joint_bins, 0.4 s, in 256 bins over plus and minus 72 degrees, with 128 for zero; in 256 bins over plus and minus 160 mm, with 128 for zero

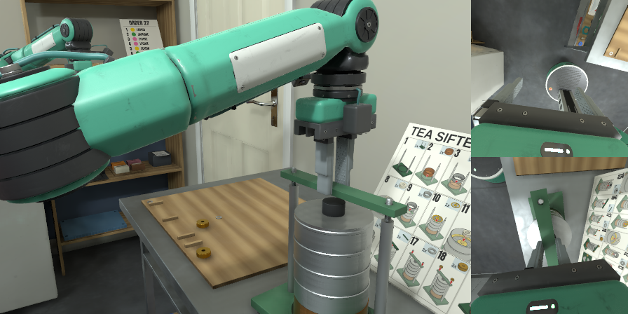R joints 114 75 -99 80 -86 104 -89, 548 -620 236, 0 0 -100, 100 7 0, 25. L joints 113 69 -83 129 115 -106 64, 390 307 275, 0 0 -100, 0 -100 0, 110. Torso joints 547. Base. Camera 164 -1005 419, 49 83 -26, 86 -51 -2

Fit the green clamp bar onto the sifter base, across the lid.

126 129 128 129 128 126 128 1 128 128 128 128 128 128 128 255 128 128 128 128
